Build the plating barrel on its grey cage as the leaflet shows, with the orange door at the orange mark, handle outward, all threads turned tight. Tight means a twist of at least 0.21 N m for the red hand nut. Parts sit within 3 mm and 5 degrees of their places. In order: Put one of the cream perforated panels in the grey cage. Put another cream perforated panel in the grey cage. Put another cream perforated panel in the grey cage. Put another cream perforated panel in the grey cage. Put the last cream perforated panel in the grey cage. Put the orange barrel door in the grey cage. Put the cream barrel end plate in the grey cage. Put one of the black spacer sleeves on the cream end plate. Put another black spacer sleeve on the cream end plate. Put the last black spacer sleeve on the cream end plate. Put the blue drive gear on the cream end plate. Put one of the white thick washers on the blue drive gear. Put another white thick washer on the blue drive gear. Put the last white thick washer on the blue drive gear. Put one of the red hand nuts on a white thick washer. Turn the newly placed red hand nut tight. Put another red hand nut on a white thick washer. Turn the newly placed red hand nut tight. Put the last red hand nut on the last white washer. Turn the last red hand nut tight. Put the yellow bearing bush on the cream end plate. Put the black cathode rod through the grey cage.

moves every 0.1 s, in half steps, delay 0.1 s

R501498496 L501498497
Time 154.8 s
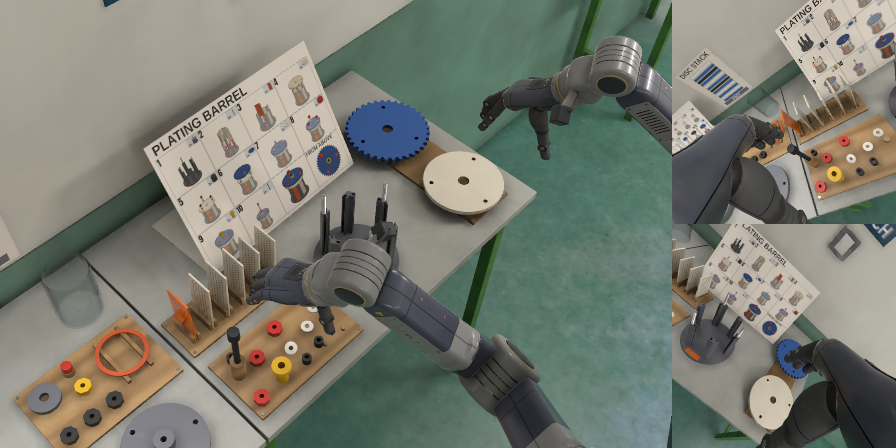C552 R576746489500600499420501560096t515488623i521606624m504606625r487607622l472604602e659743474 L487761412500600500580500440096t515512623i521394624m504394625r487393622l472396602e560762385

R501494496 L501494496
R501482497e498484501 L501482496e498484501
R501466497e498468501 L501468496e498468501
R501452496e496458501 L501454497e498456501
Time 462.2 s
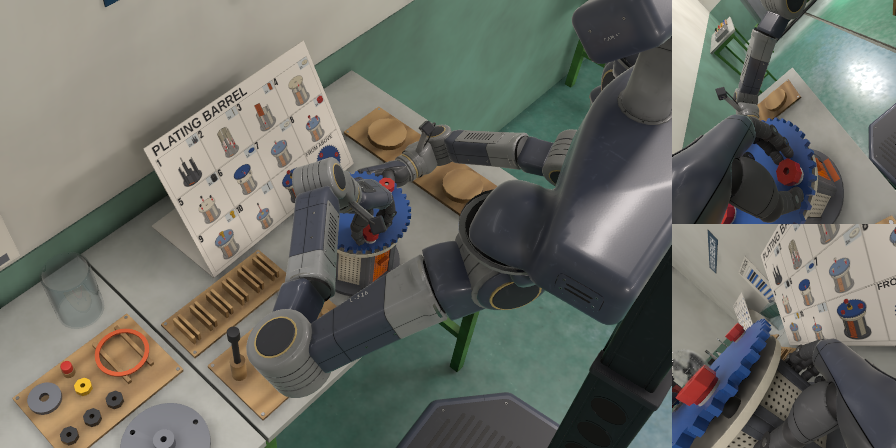C552 R516811500476513404403500525087t515492624i521594626m504594626r487593622l472591608e612775503 L517787470500600500436500423035t516478624i524429625m506428626r490460566l478461559e486735378

L504500499500404500500
L504500501500404500500e550564485
L503500501501402502500
L500498500501396502500
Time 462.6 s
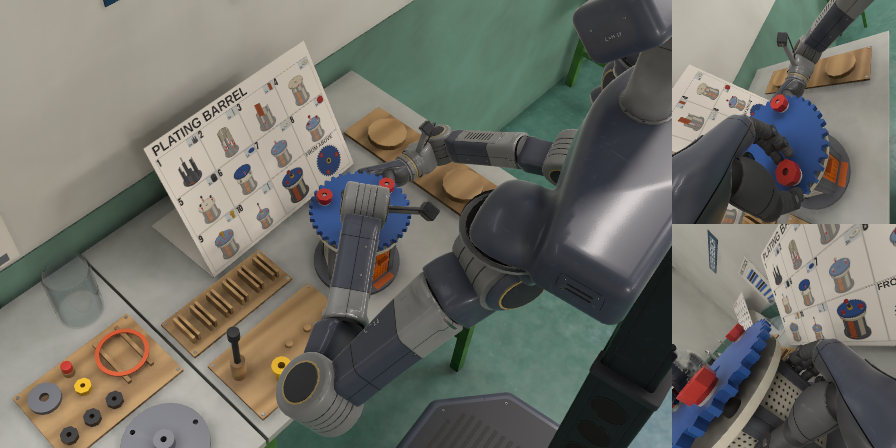C552 R516811500476513404403500525087t515492624i521594626m504594626r487593622l472591608e612775504 L517787470501600500503500400035t516478624i524429625m506428626r490460566l478461559e496747369

L502498499499392503500
L502498499498390501500t499500500
L502500499498392501500e560564604
L501504497496402501500
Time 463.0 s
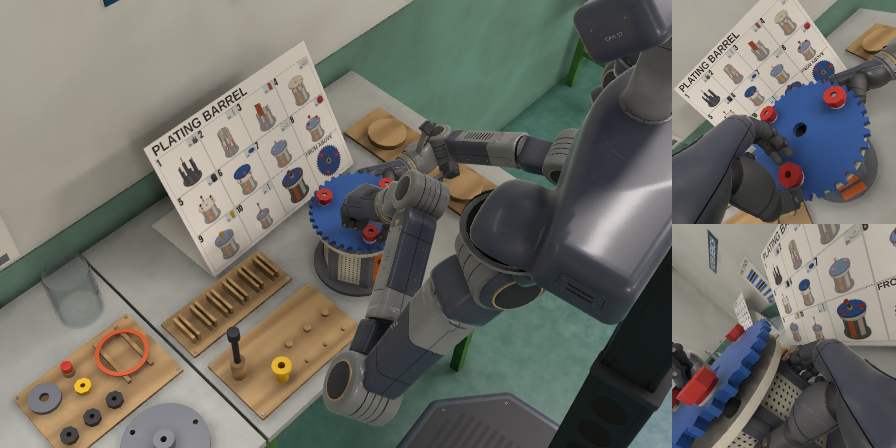C552 R516811500476513404403500525087t515492624i521594626m504594626r487593622l472591608e612775504 L517786470501600501574500433035t515478624i524429625m506428626r490460566l478461559e511766381

L503502497496412501500t500497500i500504500m500504500
L504500501498440501500t500495500i500505500m500506500e558528565
L506502498498470501500t500495500i500505500m500506500e575532530
L503506491496494501500t500495500i500505500m500506500e556522503
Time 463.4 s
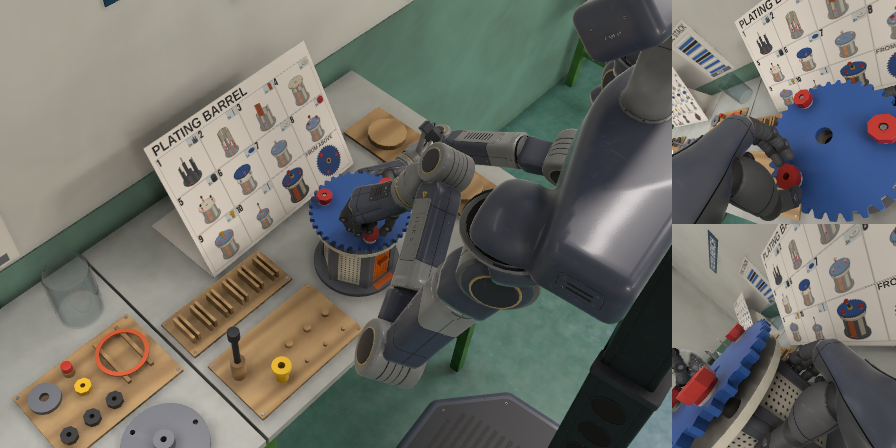C552 R516811500476513404403500524087t515492624i521594626m504594626r487593622l472591608e612775503 L517786471500600501598500482028t515476624i524433625m506433626r490460566l478461559e523773400

L502504493498510501500t501494498i499503499m500503498e527510487
L501502496500536500500t501484495i499507498m500508496r500500498l501500498
L501502496498560501500t502474491i498511496m499513494r500500497
L503500495500570500500t501474491i498511496l501500497
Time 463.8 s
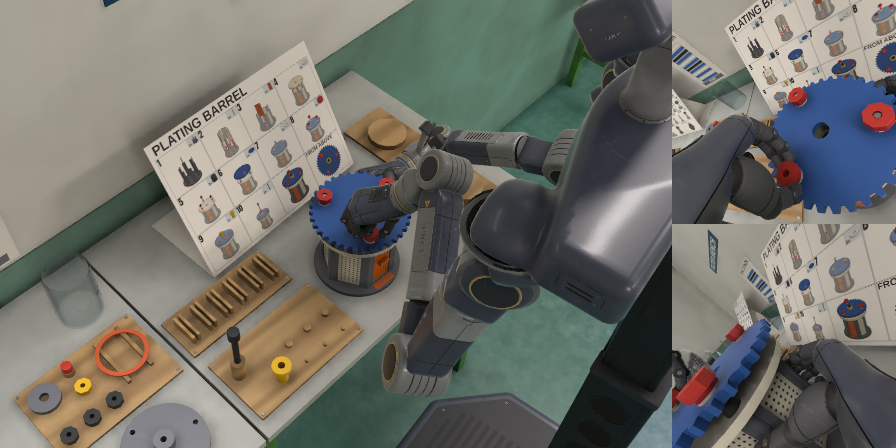C552 R516811500476513404403500524087t515492624i521594626m504594626r487593622l472591608e612775503 L517787470500600500596500471023t516473624i523436625m506435625r490460566l478461559e533777396

L503500497500572500500t500473491i498513496m499514495r500500497
L502498499500570500500t498474491r500500497l501500498
L500498500503568501500t498475491r500500497l500500498
L499500498503580501500t497477491i499513496m500513495r500500497l500500498
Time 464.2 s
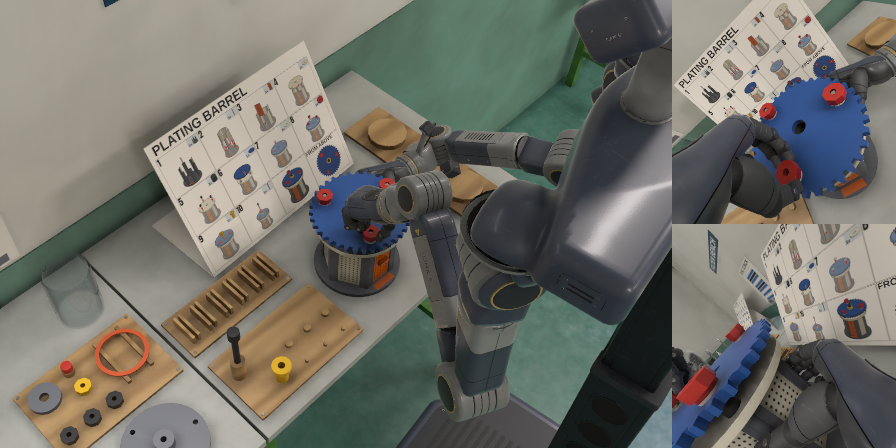C552 R516811500476513404403500525087t515492624i521594626m504594626r487593622l472591608e612775503 L517787470501600499564499423021t518471624i523436625m505435625r490460561l479461556e553780390

L499500498503598501500t497478492i499511496m500511495l500500498
L499500498500608500500t497481493i499509497m500510496r500499497l500499498
L499500498500608500500t497481494i499507498l500499498
L499500496500608500500m500509497
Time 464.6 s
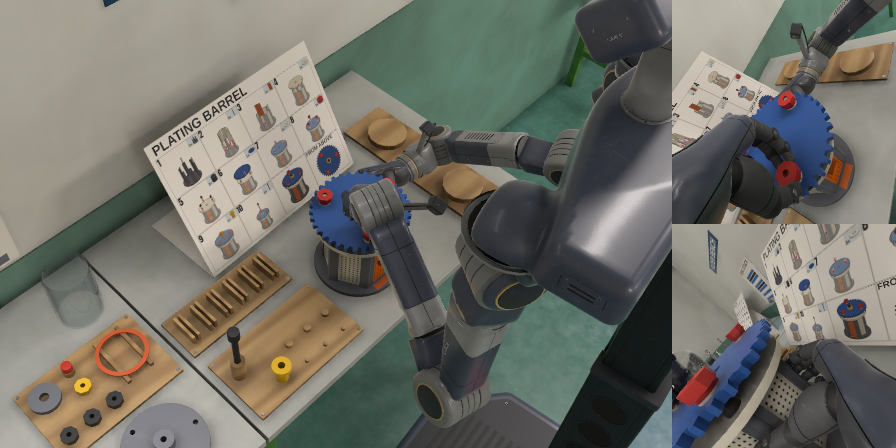C552 R516811500476513404403500525087t515492624i521594626m504594626r487593622l472591608e612775504 L517787470500600499496499400021t516472624i524437625m505435625r490460558l479460553e545779388

L499500496499610498500t497481494r499499499l500499499
L499500498499610498500l500499499
L499500498499608498500
L499500498500608500500r500499499
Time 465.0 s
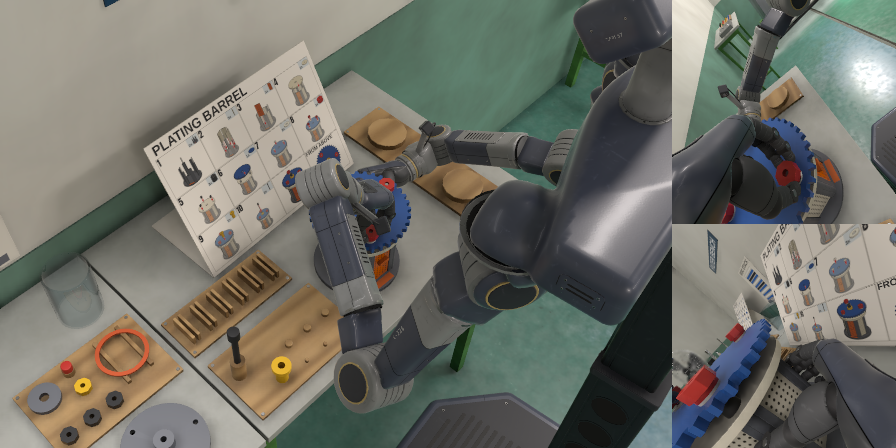C552 R516811500476513404403500525087t515492624i521594626m504594626r487593622l472591608e612775504 L517787470500600500425499434021t516472624i524437625m505435625r490459557l478459552e515770388

L500498500500610500500e410424566
L503498501500610500500t498481494i498508498m500511496r500498499e403398568
L502500499500610500500e409376576
L500500500498608501500e430368588
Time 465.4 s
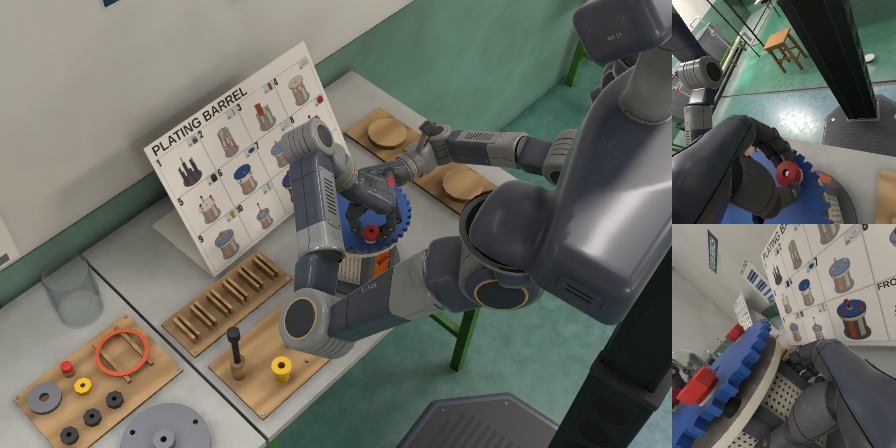C552 R516811500476513404403500525087t515492624i521594626m504594626r487593622l472591608e612775503 L517787470500600501400500500021t515472624i524436625m506435625r490458556l478458551e495753400

L500498500498606501500t498483495i499507498m500509497e457370599
L500498500498580501500t499492498i500503499m500504498e482402578
L502498499498542501500t500501500i500499500m500499500e496446544
L501498497500516500500t500502500i500498500m500498500
